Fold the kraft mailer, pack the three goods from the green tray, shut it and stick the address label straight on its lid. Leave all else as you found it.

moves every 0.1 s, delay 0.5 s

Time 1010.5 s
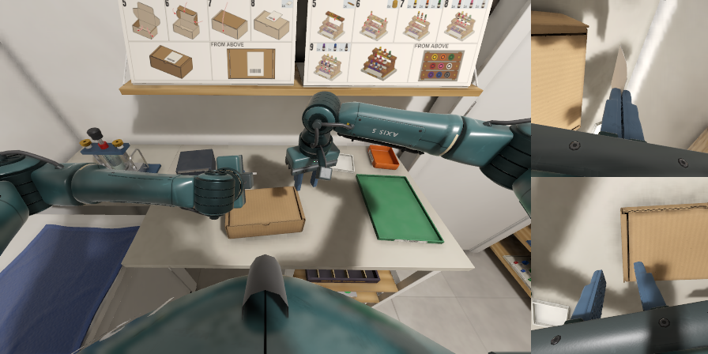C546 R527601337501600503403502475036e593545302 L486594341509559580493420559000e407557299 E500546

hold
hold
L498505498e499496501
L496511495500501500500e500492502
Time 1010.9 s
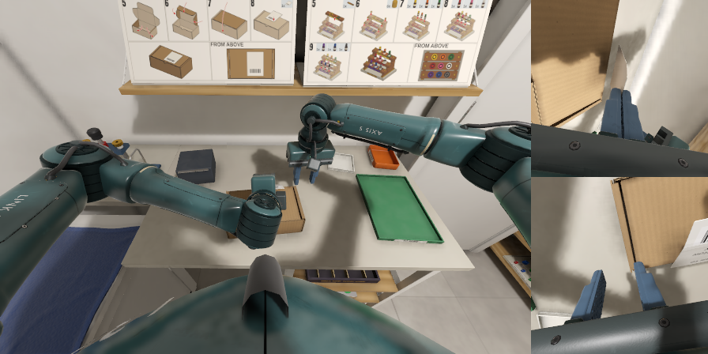C546 R528607346500600500401500489036e589548303 L502599333508556582494418557000e427557306 E500546

L498513493e505491503
L500514491e509493503
L501514491e511494503
L501514493501500500500e511495503
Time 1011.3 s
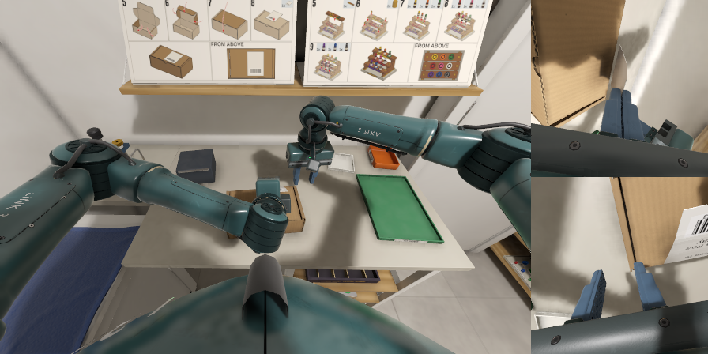C546 R528608346500600500401500489036e589548303 L504599332508557582494418557000e428556307 E500546

L500513495e511496502
L500512496e510495502
L500508497
hold
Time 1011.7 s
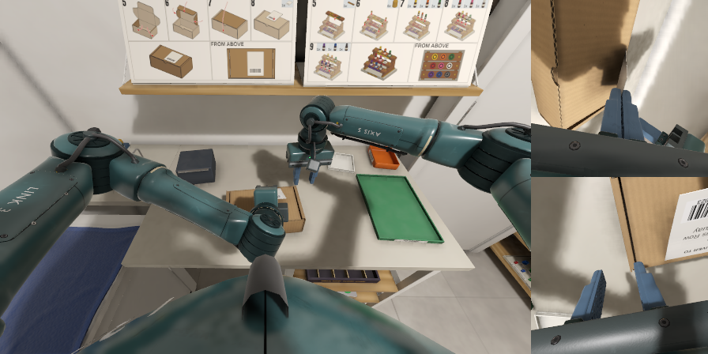C546 R528608346500600500401500489036e589548303 L503605329509557582494418557000e430553308 E500546

L500500500
hold
R497501500
R482505497
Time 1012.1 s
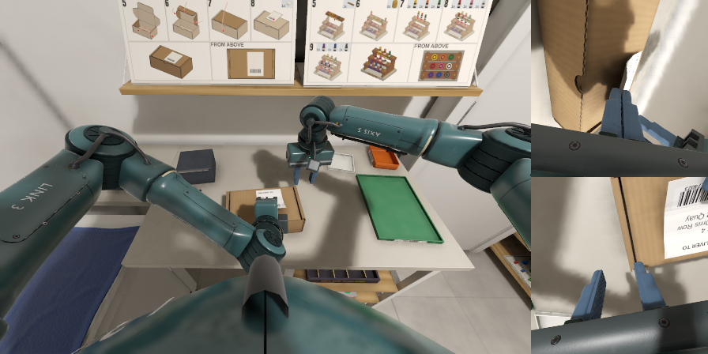C546 R528608346500600500401500489036e589548303 L503611327509556582494418557000e436551309 E500546

R465509495
R457511494500501500500
R458511494
R464513495
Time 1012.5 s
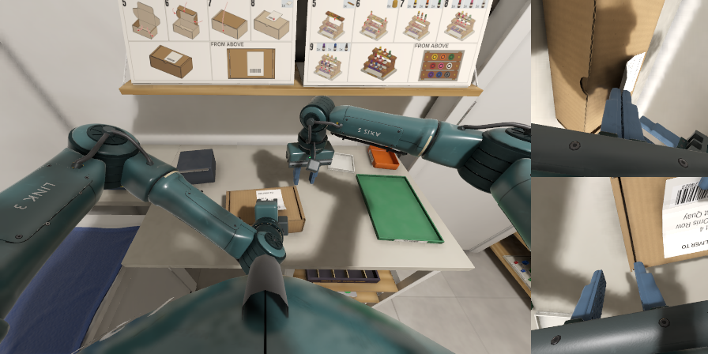C546 R528608346500600500401500489036e589548303 L503611327509556582494418557000e436551309 E500546

R471515497
R483515498
R494513499
R499509500
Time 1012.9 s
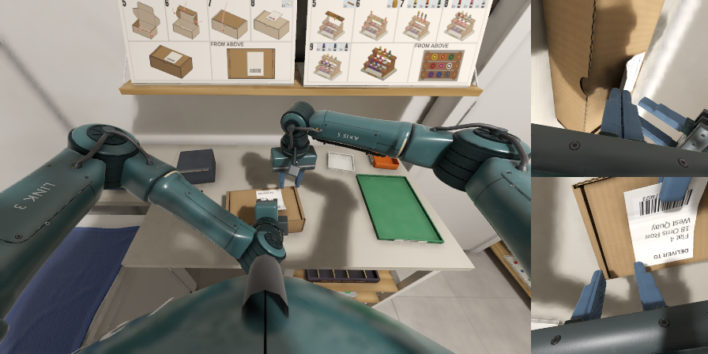C546 R515611345500600500401500489036e580551306 L503611327509556582494418557000e436551309 E500546

hold
hold
R500507500 L500499500499500500522
L501498498
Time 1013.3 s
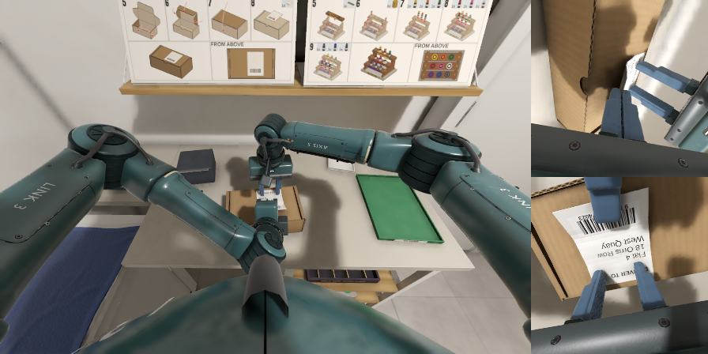C546 R503617343500600500401500490035e569554308 L503611327509556582494418557000e436551309 E500546

L501494488e510488503
L502492478e522480504
L503500474e529483503
L503513475e532495500
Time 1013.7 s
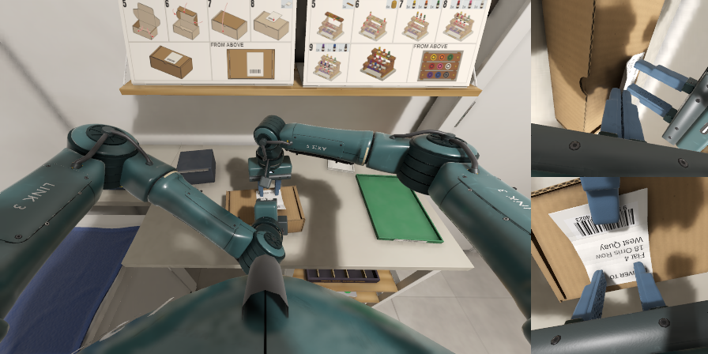C546 R502617343500600501401500490035e569554309 L503611327509556582494418557000e435551309 E500546

L501524484501500500500e524509498
L500530495e513518497
L500527503e504515498
L499520507e501508499
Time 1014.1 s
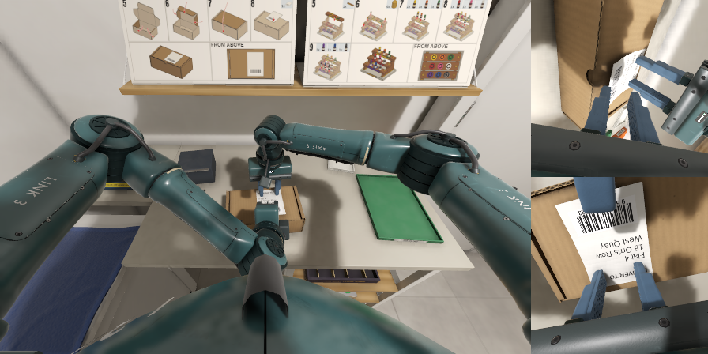C546 R503617343500600501401500490035e569554309 L504609322510557582494418557022e440547310 E500546

L499510505e499503500
hold
hold
R500507492e502499500
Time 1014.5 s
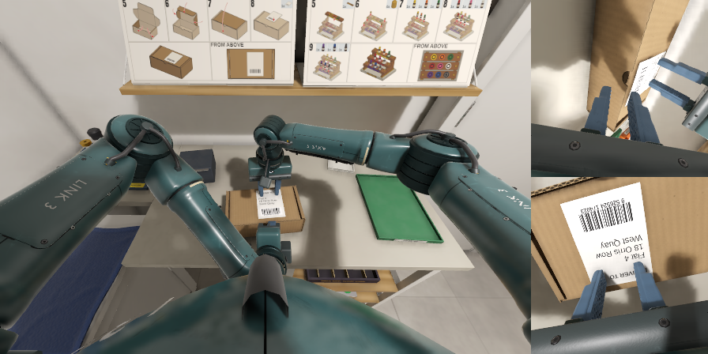C546 R503617343500600501401500490035e569554309 L504620314509556582494418557022e450550309 E500546

R501507485
R502507479
R503507478
R503507478
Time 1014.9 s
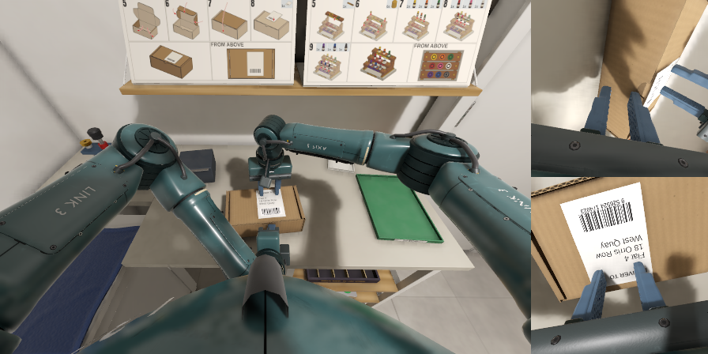C546 R503617344500600501401500490035e569554309 L504623315509556583494418556022e451551309 E500546

R503507478
R503507478
R503507477
R503506477
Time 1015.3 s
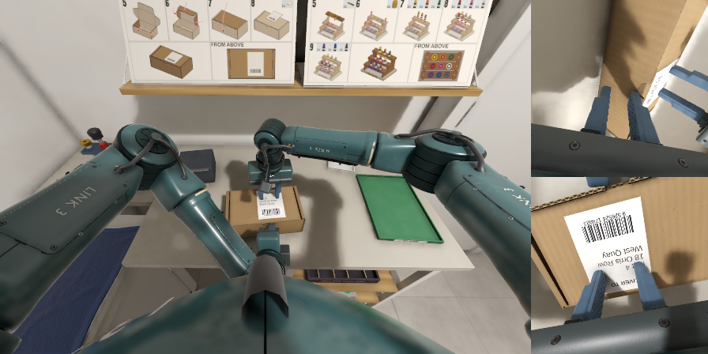C546 R503618340500600502401500490036e571553308 L504623315509556582494418556022e451551309 E500546

R503506477
R502506484
hold
hold
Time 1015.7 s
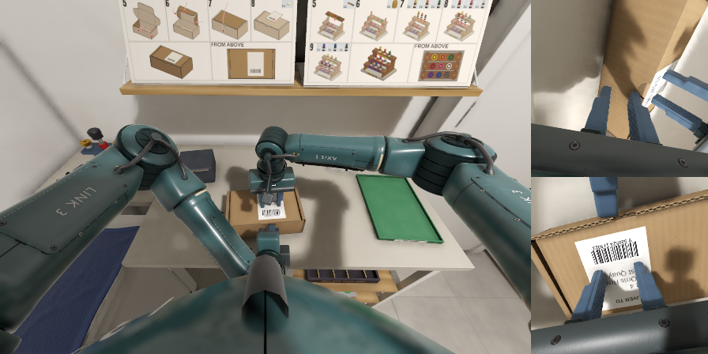C546 R504618331500600503401500490036e575554307 L504623315509556582494418557022e451551309 E500546

hold
R501495496497500500514 L497494497500500500518
R503485496 L493488493499500500500
R510478503 L483481495495500500500
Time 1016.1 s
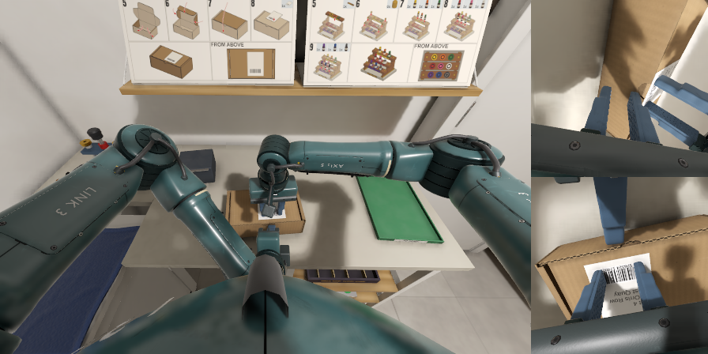C546 R504618326500600503401500490036e577554307 L504623315509556582494418557022e451551309 E500546

R519480507 L474477500491500499500
R524482510 L469474504489500499500
R525483511 L468474505488500499500
R525483511 L468474506488499499500
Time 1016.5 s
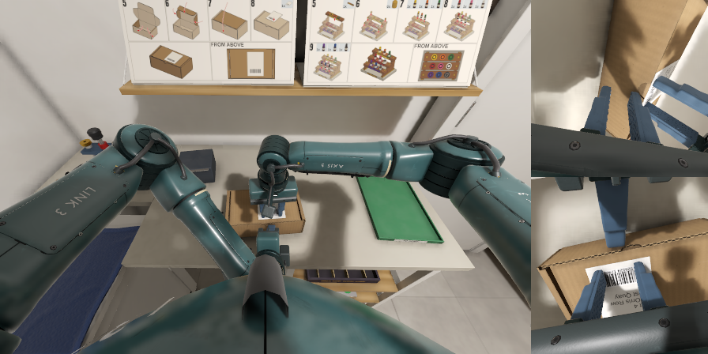C546 R504617324500600501401500490037e577554306 L504622314509556582494418557027e450551309 E500546

R525483510 L467474506488499499500
R525483510 L467475505488500499500e446461474
R524484510 L470476504489500499500e451466470
R515490506 L482485503493500499500
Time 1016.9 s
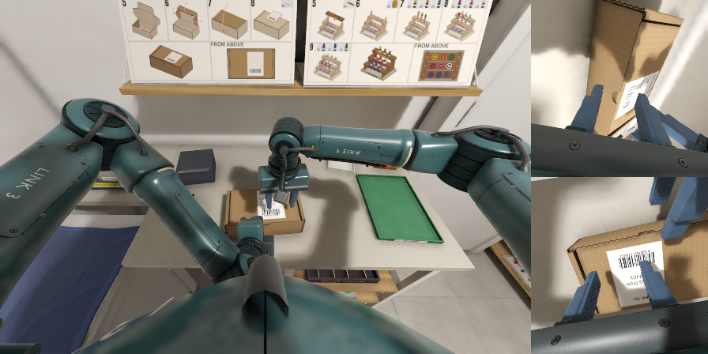C546 R511609327500600500401500490050e583550305 L494612314510565575494425566040e436540310 E500546

R505497502 L495495501
hold
hold
hold
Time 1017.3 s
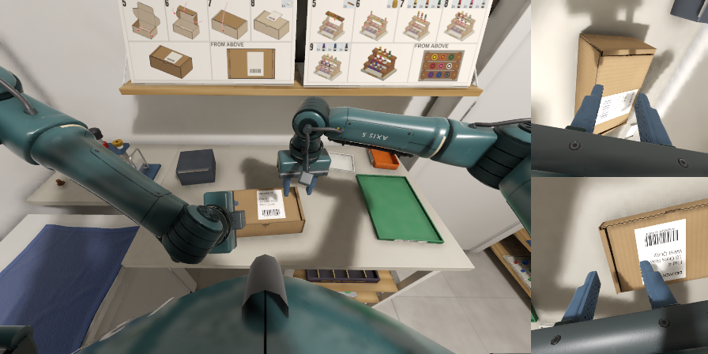C546 R522601332500600500401499490050e592546302 L480601316511577563492438578040e411523302 E500546

hold
R500500500
hold
hold
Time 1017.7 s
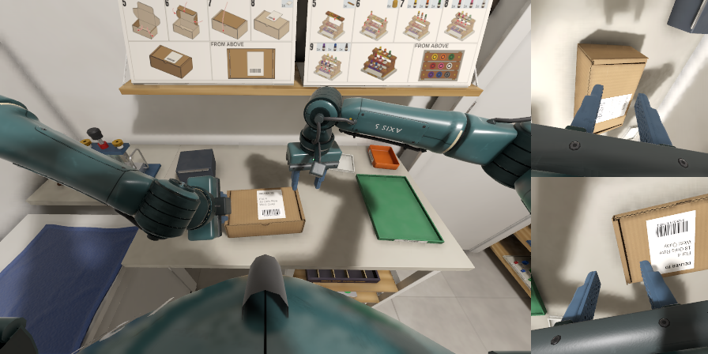C546 R526598333500600500401500490050e594544301 L475597316512581558492443582040e403518296 E500546

hold
hold
hold
hold
